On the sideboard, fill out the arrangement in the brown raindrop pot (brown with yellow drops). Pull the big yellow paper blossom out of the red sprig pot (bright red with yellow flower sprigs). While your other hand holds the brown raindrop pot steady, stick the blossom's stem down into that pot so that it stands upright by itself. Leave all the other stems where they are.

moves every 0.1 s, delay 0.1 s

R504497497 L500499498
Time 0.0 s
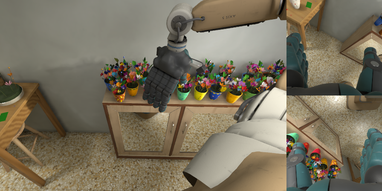C544 R524608367500600499427500431156t500404681i543593684m514593684r486593684l457593684e597518334 L343637297494559580588465533156t500597680i543407683m514407683r486407683l457407683e399614181

R504500497e502507500 L500501498
R503506497e501512500 L500508498e499509504
R503515496e501522501 L500517499e499517504
R503521496e504535501 L500523499e500522504
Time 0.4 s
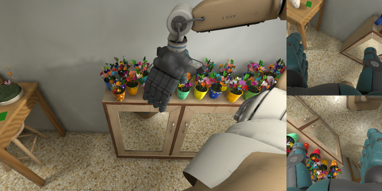C544 R524608367500600499427500431156t500404681i543593684m514593684r486593684l457593684e597518334 L343638297494559580588465533156t500597680i543407683m514407683r486407683l457407683e399614181

R503522497e505543502 L500523499e500522504
R503520498e503536502 L500521498e500521503
R503515497e496508499 L500516498e498520502
R503507497e493493498 L500509498e498513502
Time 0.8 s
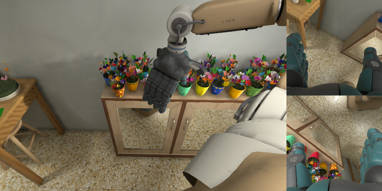C544 R524609367500600499427499431156t500404681i543593684m514593684r486593684l457593684e598521334 L343638297494559580588465533156t500597680i543407683m514407683r486407683l457407683e399613181

hold
R503496497
hold
L501499499
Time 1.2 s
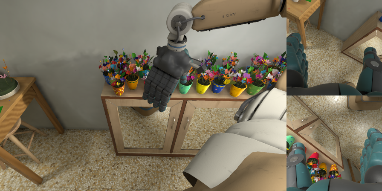C544 R524607367500600499427500431156t500404681i543593684m514593684r486593684l457593684e597516334 L344637297494559580588465533156t500597680i543407683m514407683r486407683l457407683e399614181

Re501500500 Lt500499500i500501500m500501500r500501500l500501500
R499500495499500503500t500506500i500494500m500494500r500494500l500494500 L505502500502502500500t500494500i500506500m500506500r500506500l500506500
R492505492497501507500t500511500i500489500m500489500r500489500l500489500e502501500 L513507503506506501500t500488500i500512500m500512500r500512500l500512500
R482510488494502514500t500511500i500489500m500489500r500489500l500489500e506516500 L524514506510510502500t500488500i500512500m500512500r500512500l500512500
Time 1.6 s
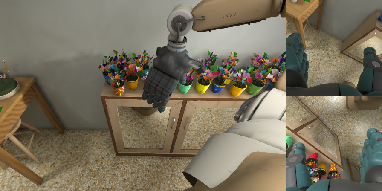C544 R523609366497600498427496432156t500407681i543590684m514590684r486590684l457590684e596516334 L345638298496557582589465530156t500593681i543410684m514410684r486410684l457410684e399614181

R473514486492503519500t500510499i500489500m500489500r500489500l500489500e514541500 L534519510514514503500t500490500i500511500m500511500r500511500l500511500
R466515486490504524500t500509499i500489500m500489500r500489500l500489500e516556499 L540522513516515503500t500490499i500511500m500511500r500511500l500511500
R460514487489505527500t500510499i500489499m500489499r500489499l500489499e516565496 L544524515517516503500t500490499i500511500m500511500r500511500l500511500
R458510489490507528500t500510499i500490499m500490499r500490499l500490499 L547523516518515504500t500490500i500511500m500511500r500511500l500511500
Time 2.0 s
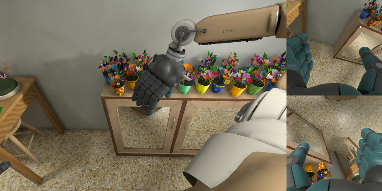C544 R509616361467593486430466438131t500419681i543575684m514575684r486575684l457575684e601529334 L360647303512539591594465503130t500581681i543425684m514425684r486425684l457425684e408620182

R458507492490508528500t500511500i500489500m500489500r500489500l500489500 L551523514519512505500t500489500i500511500m500511500r500511500l500511500
R460503495491510528500t500511500i500495500m500495500r500495500l500495500 L552520512518508506500t500489500i500510500m500510500r500510500l500510500
R463500499491512527500t500510500i500495500m500495500r500495500l500495500 L552517509517505507500t500490500i500504500m500504500r500504500l500504500
R467499503492514526500t500504500i500495500m500495500r500495500l500495500 L544512506514502507500t500496500i500504500m500504500r500504500l500504500
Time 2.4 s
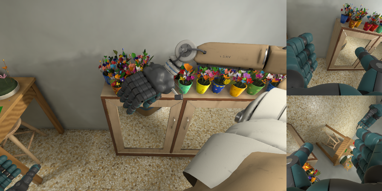C544 R487618359427565481446427457107t500431681i543565684m514565684r486565684l457565684e605561327 L386657310525512596595477478104t500568681i543438684m514438684r486438684l457438684e426627190

R469499506492515526500t500504500 L532508503510500505500t500496500i500502500m500502500r500502500l500502500
R473500510492517525500i500499500m500499500r500499500l500499500 L517504501505500503500t500499500i500501500m500501500r500501500l500501500
R477502513491519523500t500510500i500497500m500497500r500497500l500497500 L506502499t500491500i500503500m500503500r500503500l500503500
R482505515490520521500t500501500i500499500m500499500r500499500l500499500 Lt500501500i500499500m500499500r500499500l500499500
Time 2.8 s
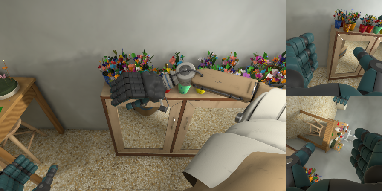C544 R475618365405532496469407478100t500435681i543561684m514561684r486561684l457561684e601586315 L395660311524504597596485477100t500565681i543439684m514439684r486439684l457439684e433629191

R486508517490521520500t500507500i500496500m500496500r500496500l500496500 Lt500494500i500503500m500503500r500503500l500503500
R491514518490523518500t500499500i500501500m500501500r500501500l500501500 L500498499t500501500i500499500m500499500r500499500l500499500
R494519517489524516500i500501500m500501500r500501500l500501500
R497524514487524514500i500501500m500501500r500501500l500501500 Li500499500m500499500r500499500l500499500
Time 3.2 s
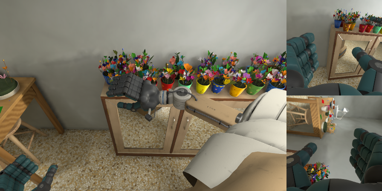C544 R470622373403509522490401498095t500439681i543560684m514560684r486560684l457560684e595602303 L395660311524504597596484477096t500563681i543440684m514440684r486440684l457440684e433629191

R499530512486524513500
R500533508486522510500 L500499499501500500500
R501534503486519508500
R501529500488515505500 L500498499
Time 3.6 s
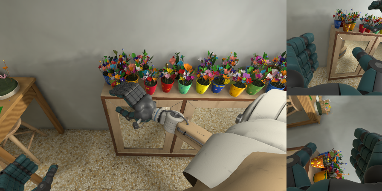C544 R470635379415500552511402518097t500437681i543560684m514560684r486560684l457560684e581618285 L395660312524503597596485477098t500563681i543440684m514440684r486440684l457440684e433629192

R500522497491511503500
R500513497494507501500
R501506498
hold
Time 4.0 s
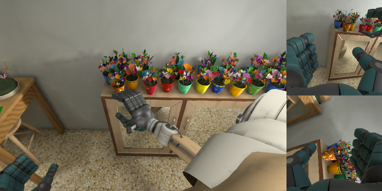C544 R470644379423503564519406528097t500437681i543560684m514560684r486560684l457560684e573624275 L395660312524503597596485477098t500563681i543440684m514440684r486440684l457440684e433629192

hold
hold
hold
R500497498
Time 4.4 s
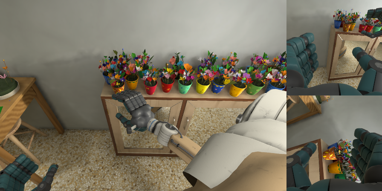C544 R470644379423504564519406528097t500437681i543560684m514560684r486560684l457560684e572624274 L395660312524503597596484477098t500563681i543440684m514440684r486440684l457440684e433629192

R501496498 L500498498
R501497498 L500497497
hold
hold
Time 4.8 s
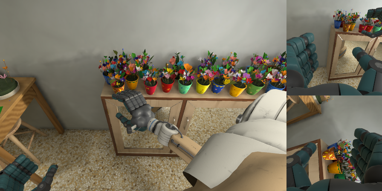C544 R470644379423504564519406528097t500437681i543560684m514560684r486560684l457560684e573623274 L395659311524503597596484477098t500563681i543440684m514440684r486440684l457440684e433629192

R500498499
hold
R500498500500501501500
R499497504498503503500 L501499499
R497495510494506505500
R496493516491510506500
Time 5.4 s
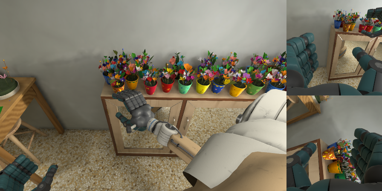C544 R470643381425503566523407530097t500437681i543560684m514560684r486560684l457560684e571624275 L395659311524503597596485477098t500563681i543440684m514440684r486440684l457440684e433629192

R496491520489513509500
R497491521486516512500
R497492522483518514500 L500498499
R497492521482520516500
